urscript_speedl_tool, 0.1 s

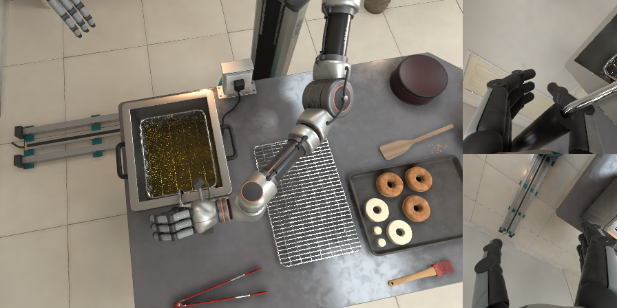R -441 683 632, 0 100 0, 74 0 -68, 126, tips 0 -75 145, 23 74 147, 0 74 147, -23 74 147. L -177 792 85, -98 0 -19, -10 86 51, 20, tips 0 22 146, 23 -16 147, 0 -16 147, -23 -16 147. Base. Camera 1027, 0 95 32, 100 0 0

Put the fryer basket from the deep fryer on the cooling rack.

speedl(in_tool([0.000, 0.000, 0.000, 0.00, 0.00, 0.00]), a=5) # right
rq_move(0) # right
set_thumb([0.000, 0.000, 0.000]) # right
set_index([0.000, 0.000, 0.000]) # right
set_middle([0.000, 0.000, 0.000]) # right
set_ring([0.000, 0.000, 0.000]) # right
speedl(in_tool([0.000, 0.000, 0.000, 0.01, 0.00, -0.11]), a=5) # left
rq_move(236) # left
set_thumb([0.000, -0.020, 0.000]) # left
set_index([0.000, 0.019, 0.000]) # left
set_middle([0.000, 0.020, 0.000]) # left
set_ring([0.000, 0.019, 0.000]) # left
set_base([0.000, 0.000, 0.00])
